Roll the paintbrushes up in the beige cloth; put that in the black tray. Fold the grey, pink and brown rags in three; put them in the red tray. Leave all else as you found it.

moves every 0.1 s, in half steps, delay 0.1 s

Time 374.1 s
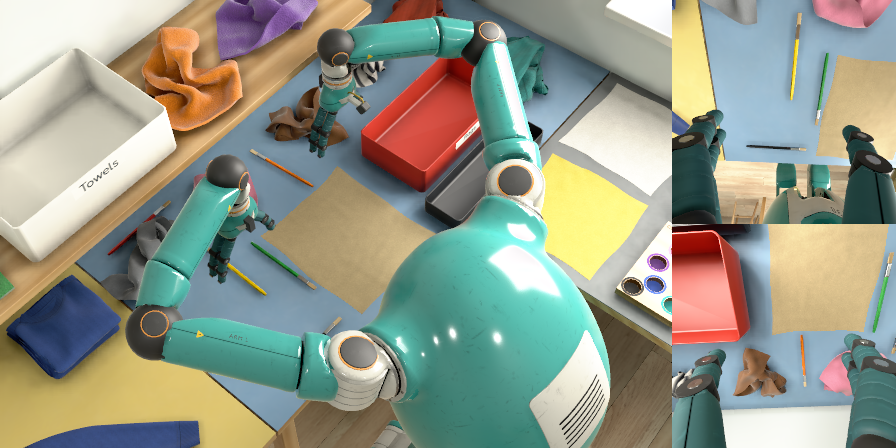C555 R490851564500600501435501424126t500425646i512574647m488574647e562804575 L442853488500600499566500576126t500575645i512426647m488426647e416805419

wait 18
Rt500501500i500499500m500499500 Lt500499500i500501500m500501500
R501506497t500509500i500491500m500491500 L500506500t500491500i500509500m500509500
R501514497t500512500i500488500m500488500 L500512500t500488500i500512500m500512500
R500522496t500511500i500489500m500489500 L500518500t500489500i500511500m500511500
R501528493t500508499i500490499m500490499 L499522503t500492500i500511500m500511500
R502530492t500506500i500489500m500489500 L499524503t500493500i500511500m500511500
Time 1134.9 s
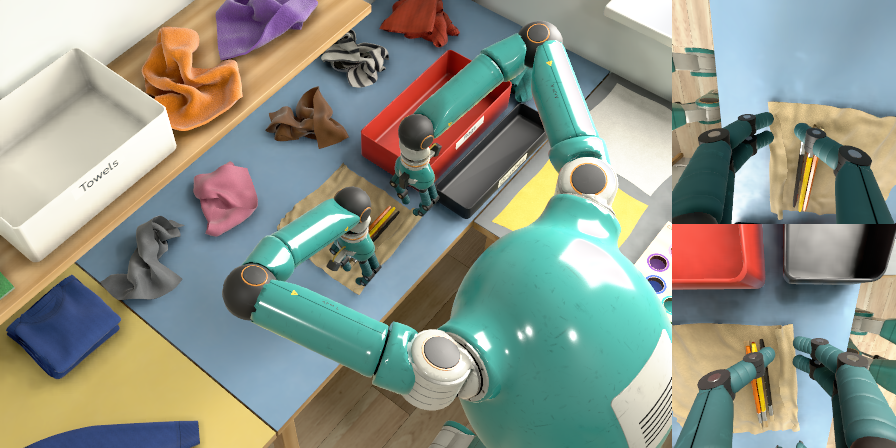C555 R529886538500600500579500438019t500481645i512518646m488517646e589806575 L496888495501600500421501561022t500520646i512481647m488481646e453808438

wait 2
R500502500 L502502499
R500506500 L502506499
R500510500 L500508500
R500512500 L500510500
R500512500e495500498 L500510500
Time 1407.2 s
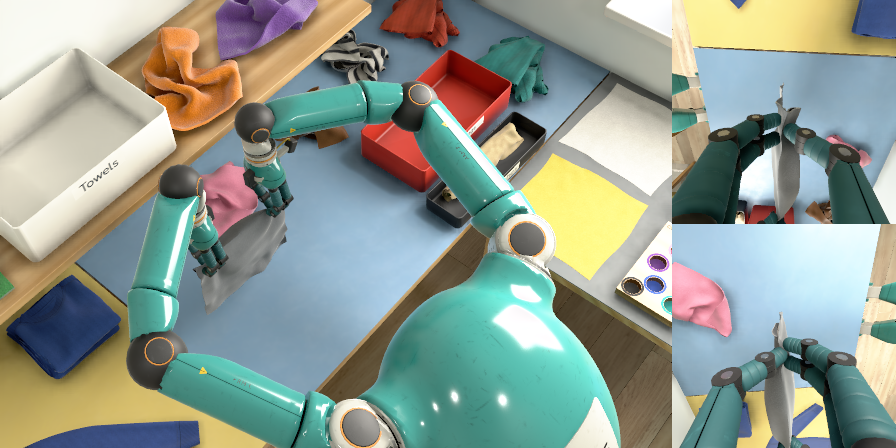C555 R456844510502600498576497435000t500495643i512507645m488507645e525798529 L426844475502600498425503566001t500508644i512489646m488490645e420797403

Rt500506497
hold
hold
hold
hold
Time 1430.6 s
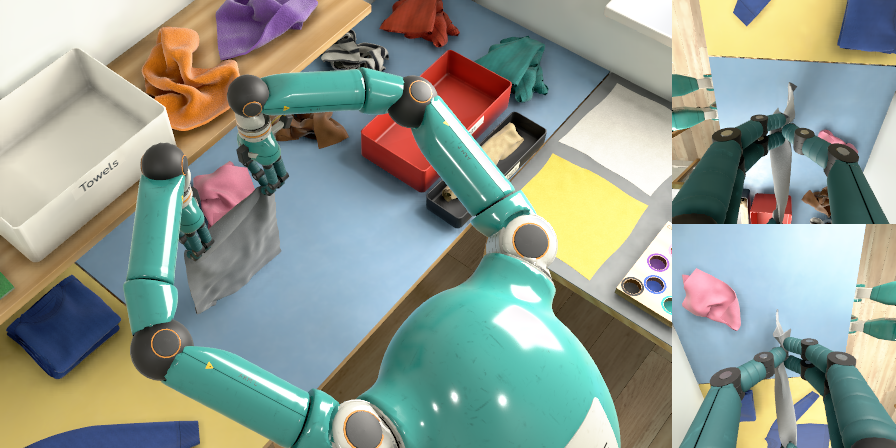C555 R455828511503600498576497435000t500493644i512507646m488507646e524789524 L422829474503600497425504566000t500507643i512494645m488494645e424790403

hold
hold
hold
hold
hold
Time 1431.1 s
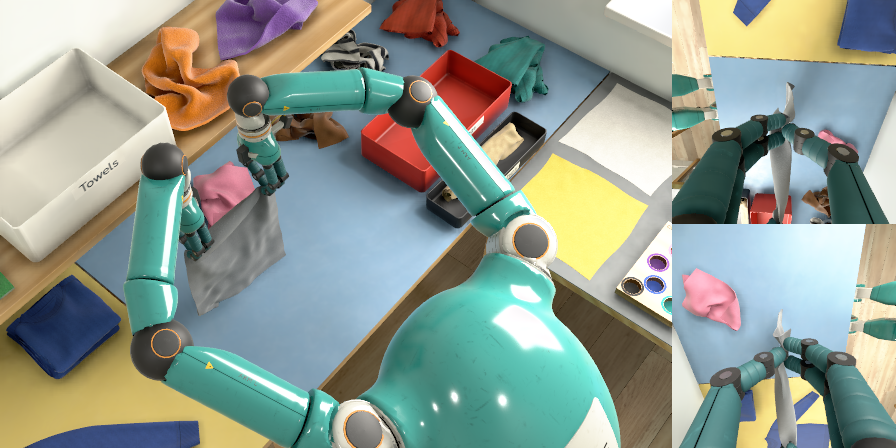C555 R455828511503600498576497435000t500493644i512507646m488507646e524789524 L422829474503600497425504566000t500507643i512494645m488494645e424790403

hold
hold
hold
hold
hold
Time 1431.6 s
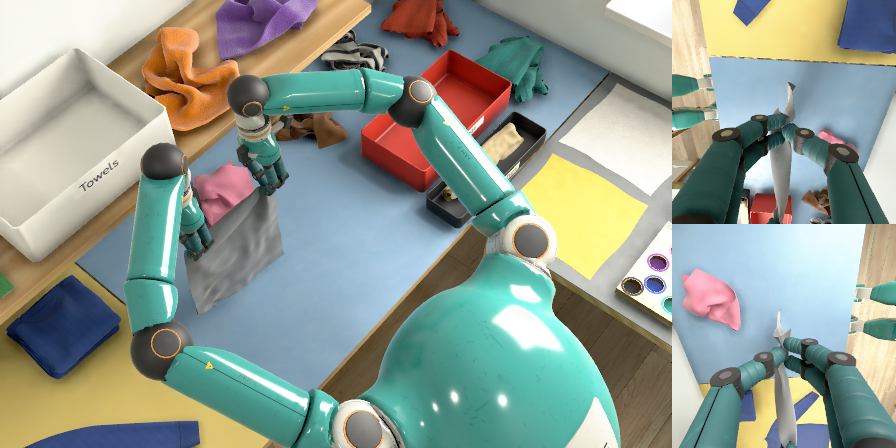C555 R455828511503600498576497435000t500493644i512507646m488507646e524789524 L422829474503600497425504566000t500507643i512494645m488494645e424790403

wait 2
R501508502 L499506498
R503516501 L501514497
R506526499 L503526494
R511534494 L508534489
R517538489 L515538485
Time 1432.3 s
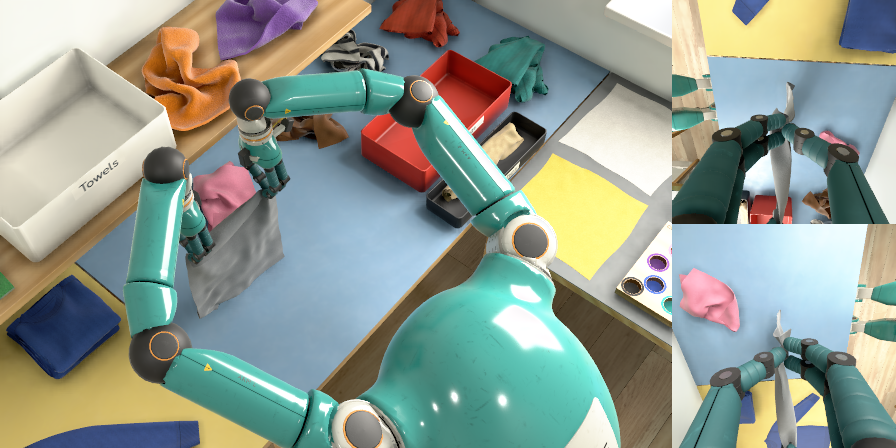C555 R456832511503600498576497435000t500493644i512507646m488507646e525792526 L423833473502600497425504566000t500507643i512494645m488494645e422792401

R522536481499502498500 L522536481
R525534479 L524534478
R527534478499500498500 L524534478501500497500
R526534477 L527534478
R528534476499500498500 L526534477498500496500
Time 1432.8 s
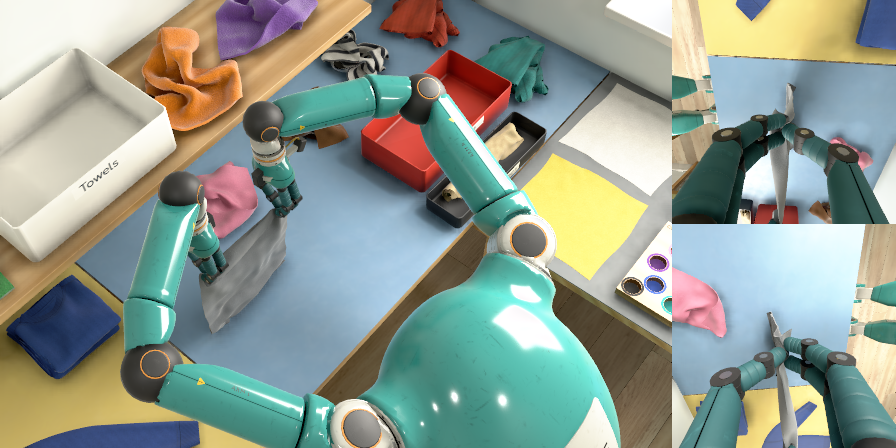C555 R462842505503600498575496434000t500493644i512507646m488507646e530795531 L429842467503600498425504566000t500507643i512494645m488494645e419796395

R528532476496500497500 L526532477
R527532478 L528532476
R527532478 L528532476497500499500
R529532477499500498500 L526532477496500497500
R528532476498500496500 L527534478
